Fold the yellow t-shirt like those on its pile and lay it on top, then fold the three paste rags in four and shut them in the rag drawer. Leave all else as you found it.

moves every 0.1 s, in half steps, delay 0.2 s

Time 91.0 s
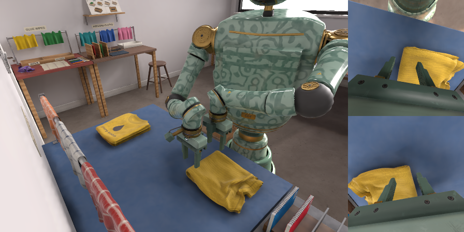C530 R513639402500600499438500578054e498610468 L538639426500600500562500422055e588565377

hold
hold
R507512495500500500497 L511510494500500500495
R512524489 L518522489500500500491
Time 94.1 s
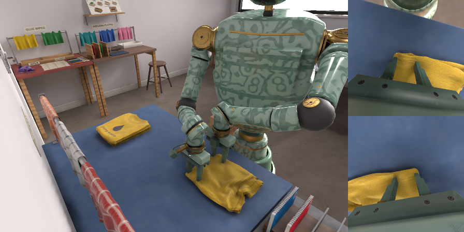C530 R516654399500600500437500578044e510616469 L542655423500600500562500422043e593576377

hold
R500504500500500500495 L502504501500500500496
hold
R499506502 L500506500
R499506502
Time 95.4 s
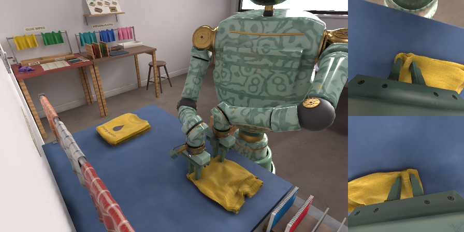C530 R516655399501600499438501578024e511616469 L542655423500600500562500422025e593577377

R499506502502500501494 L503506500501498498493
hold
R499506502501500498493 L501508498500500500493
R499506502501500498493 L501506498500500500493
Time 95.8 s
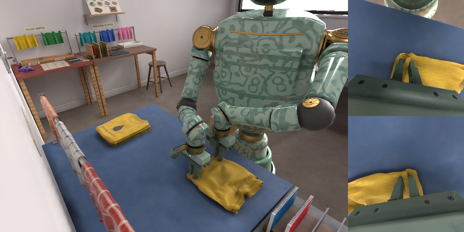C530 R516655399500600500437500578014e511616469 L542655424500600500563500422014e593577377

L504506498498500499495
R499508502 L501508498498500499495
L501506498
R499506502 L504506498501500498500
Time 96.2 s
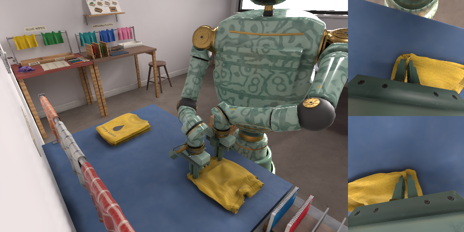C530 R516655399501600500437500578009e511616469 L542655424499600500563500422008e593577377

hold
hold
hold
hold
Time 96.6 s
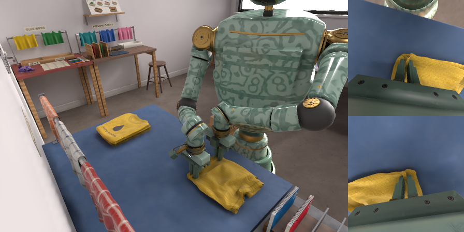C530 R516655399501600500437500578009e511616469 L542655424500600500562501422008e594577377

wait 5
L501508498
hold
hold
L504506498
hold
hold
hold
hold
L501508498
hold
hold
L501506498
hold
R499508502
hold
R499506502
hold
hold
hold
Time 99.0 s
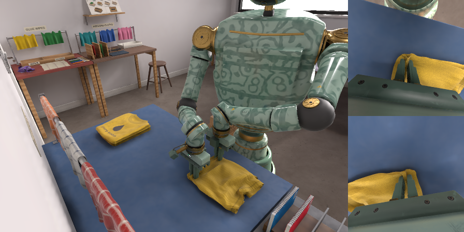C530 R516655399501600500437500578009e511616469 L542655424500600500562501422008e593577377

hold
hold
hold
hold
hold
hold
R499508502
hold
R499506502
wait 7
R499508502
hold
hold
R499490502 L504490498
R500474500499500502500 L504474498498500499500
R501464498 L503464497
R503460497497502500500 L503460500498502499500
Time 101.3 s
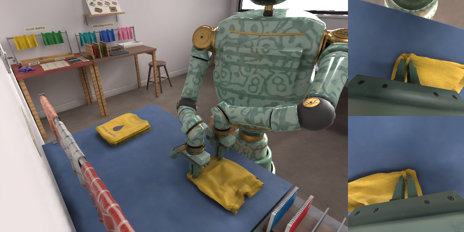C530 R515652399500600500437500578008e509615469 L543653423500600500562500422007e593575376

R503460497498504499500 L503460497497502497500
R503460497498504499500 L505460494497502497500
R504460495497502497500 L508460494497504497500
R505460494497502497500 L508462494497504497500
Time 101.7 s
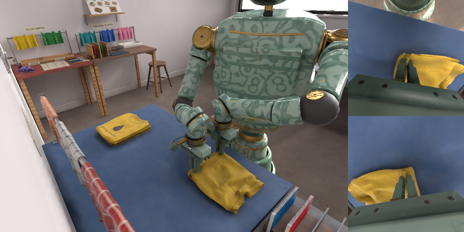C530 R516644399500600499439501579008e504612467 L543645422501600498562498421007e592568374

R504460495497504497500 L508462494498504496500
R503462497497504497500 L507462492498504496500
R503462497497506497500 L506462490495506496500
R501462498495510496500 L506462490493510496500
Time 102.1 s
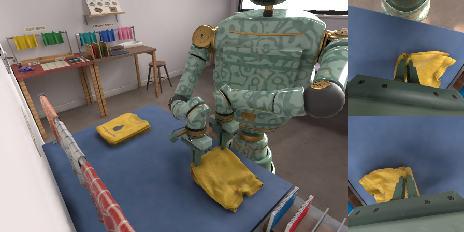C530 R517636398502600496441505581008e500609464 L545636421503600496559496419007e592560372

R498460499493514496500 L508460488493514496500
R498460499491514495500 L509460487491514495500
R498460499491514495500 L507462485491514495500
R497460500491516495500 L507460485491516495500e498468499
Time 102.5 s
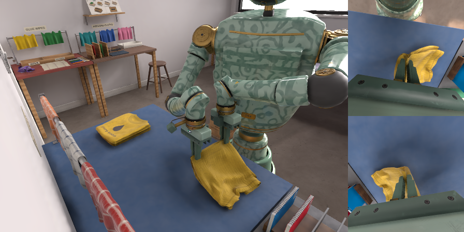C530 R517627397504600491448510585008e497606463 L546628418504600491552490415007e591552371

R497462500491516495500 L509460484491516495500
R497462500491516495500 L509462481491514495500
R496462502493516496500 L507464480491514495500
R496466502493514496500 L507466482491516495500
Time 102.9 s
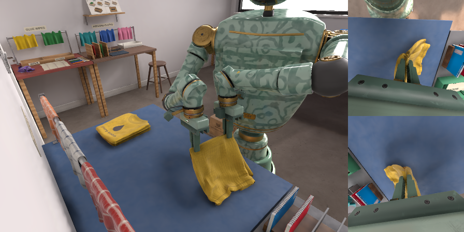C530 R516618397506598484459518589008e493604463 L548619414506598484541483411007e591544371

R497468500490514496500 L507470482491516495500
R497470500490516496500 L506472481490516496500
R497474503491518498500 L504474483490518496500
R499476504493520499500 L506476484491520498500
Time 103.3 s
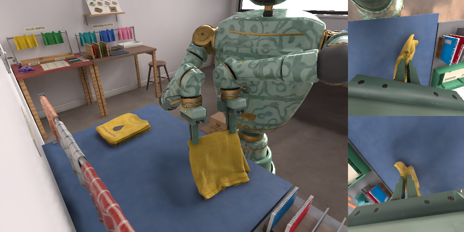C530 R515611397507597476470525592007e491602463 L549612410507597476530476408007e592537371

R499476504492520501500 L504474483490520499500
R499476504492520501500 L502476483490520499500e512488492
R499476507492522501500 L502476483492522501500e511496494
R499478507492522501500 L503478481492522501500
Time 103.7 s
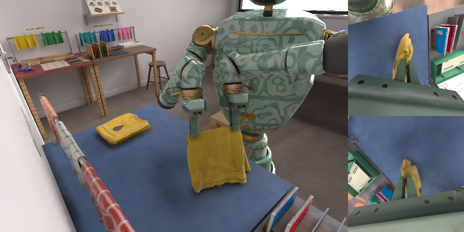C530 R515606398503595469485531594007e488600463 L550606406503595469515469406007e594534370

R502478507492520501500 L503478481490522499500
R501478508492520501500 L502480483490520499500
R501480511490520499500 L502480483492520501500
R502480510490520499500 L500480482492520501500
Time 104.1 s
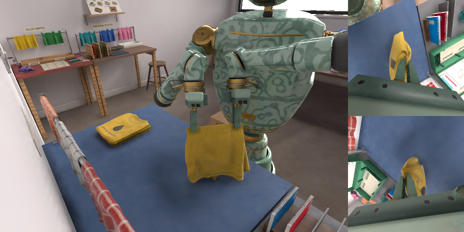C530 R515601399497593463500537593007e484597463 L550601401497593463500462407007e597532368

R502482510492520501500 L500484482490520499500
R502484510493522499500 L499484483490522499500
R504486511493520499500 L499484483492522501500
R502486513492520501500 L500486482492520501500
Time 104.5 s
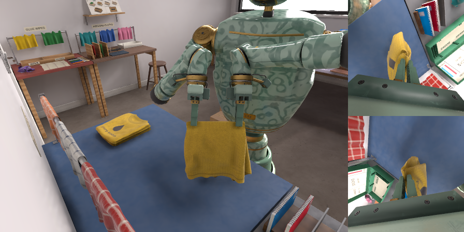C530 R515597402490590458515543589007e480593464 L550598397491590457485456411007e601531367

R504486514492522501500 L500490482492520501500
R504490514492520501500 L500492484492520501500e519516487
L499494492494512500500
R500498503
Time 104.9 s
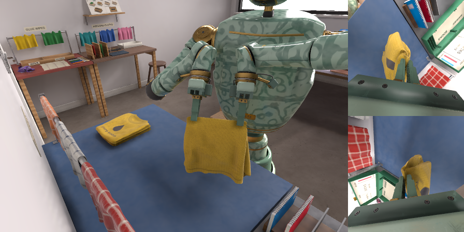C530 R515594404483587454529549582007e476587463 L550595393483587454472451417007e605533364

L500500500
R500498500500502500500
hold
R502498501500500500500 L502498501
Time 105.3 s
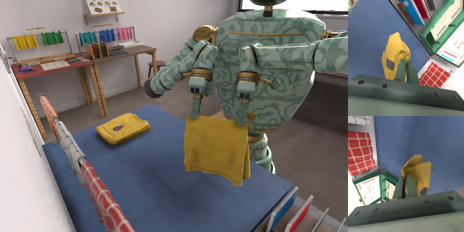C530 R515594405481587454531550581007e476587463 L550595392482586453469450419007e606533364

hold
hold
hold
hold
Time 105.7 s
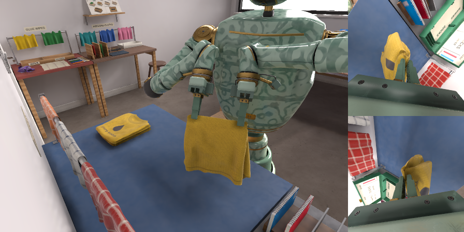C530 R515594405481587454531550581007e476587463 L550594392482586453469450419007e606533364

hold
hold
hold
hold
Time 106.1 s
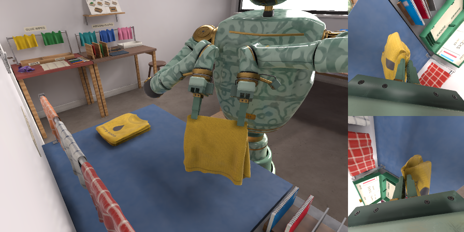C530 R515594405481587454531550581007e476587463 L550594392482586453469450419007e606533364

hold
hold
B498498497
B493492488
B486485477
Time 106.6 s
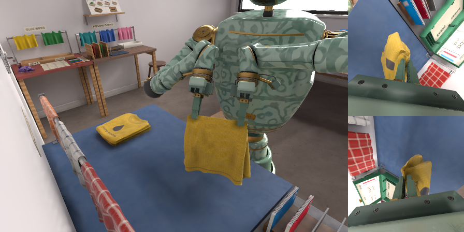C530 R515594405481587454531550581007e475587464 L550594392482587453469450419007e605533364

R496498507 B480479467
B476474458
B472470453
B470468451
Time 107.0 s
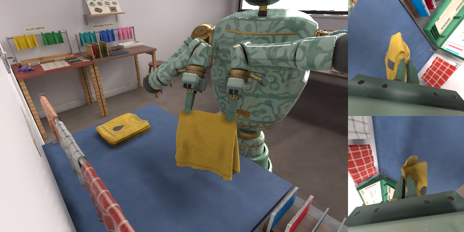C530 R507594422478587456538550578007e471587488 L540594407478587455463450422007e591533375

B471470452
B473472455
B478476463
B483481472
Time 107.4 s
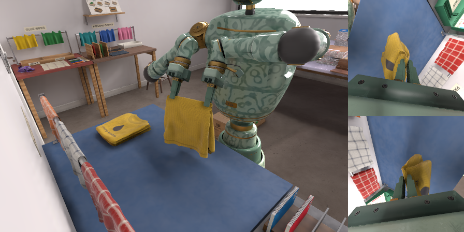C530 R495594454471587459549550571007e470587523 L525594434472586459451450428007e571533395

B490488483
L501500496500502500500 B496494493
B499493497
B500486496
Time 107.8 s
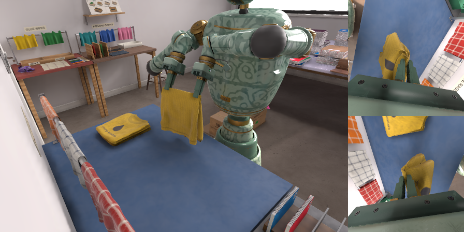C530 R490594471468587461554550568007e470587538 L519594448469586461446450432007e564533404

B500477494
B499468491
B498461489
B498456487
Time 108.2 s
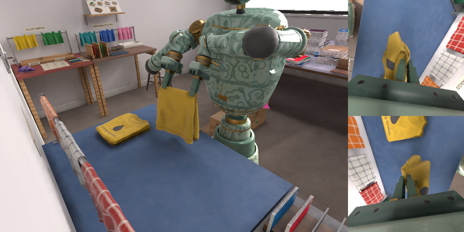C530 R485594478468587462555550567007e464587548 L513594455468586462445450433007e555533412

B498452486
B498450486
B498449485
B498451486
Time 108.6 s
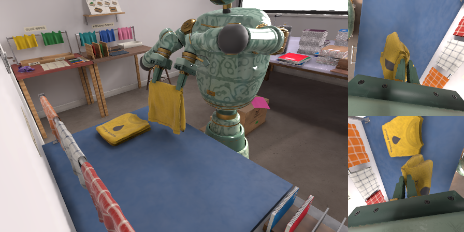C530 R469594501466587464558550564007e452587570 L496594477466586463442450436007e538533430

B498454487
B498460488
B498466490
B499474492
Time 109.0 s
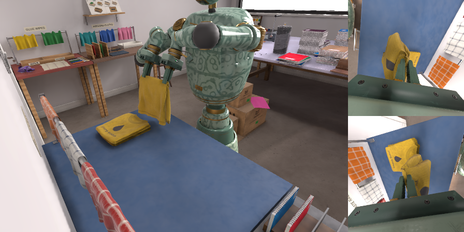C530 R456594520465587465561550562007e442587591 L483594495465586464439450438007e522533448

B499483495
B500491498
hold
hold
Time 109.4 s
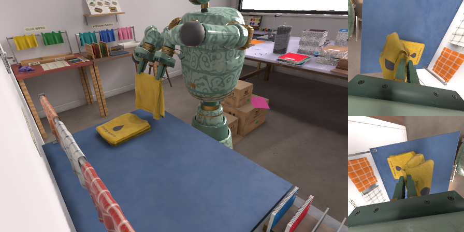C530 R450594530464587465562550561007e438587600 L476594505464586465438450440006e515533455

hold
hold
hold
hold
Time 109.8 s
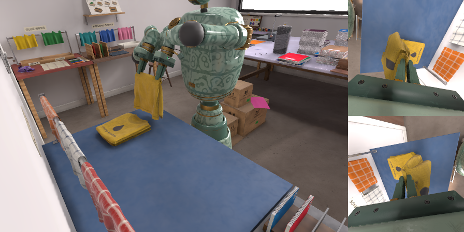C530 R450594530464587466562550561007e438587600 L476594505464586465438450440006e515533455

hold
hold
hold
hold
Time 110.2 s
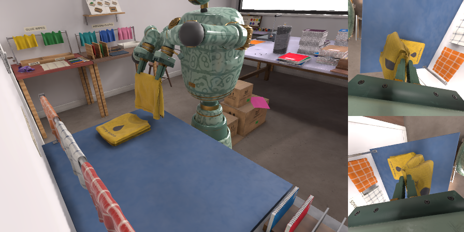C530 R450594530464587466562550561007e438587600 L476594504464586465438450440006e515533455

hold
hold
hold
R497510497 L495510496501500498500
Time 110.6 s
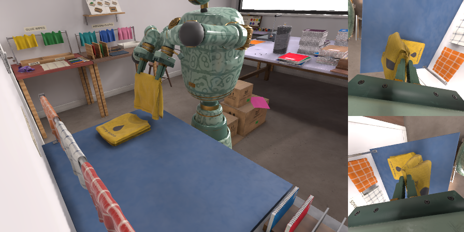C530 R450594530464587466562550561007e438587600 L476594504464586465438450440006e515533455

R492520493501500498500 L491520492
R492524491503500497500 L489522491501502498500
R492524491503502497500 L491522492503502497500
R491522492 L491522492503500497500
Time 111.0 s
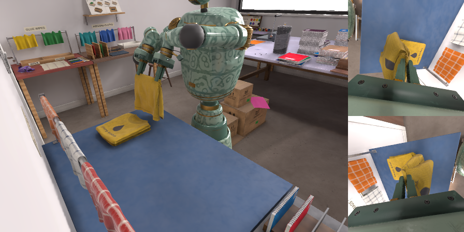C530 R449597529465587466562549561007e441591600 L475597503465587466438451439006e516537454

R491522492501500498500 L492522491
R492524493503500497500 L489524491501502498500
R492522493 L491522492503502497500
R495512496 L497512495
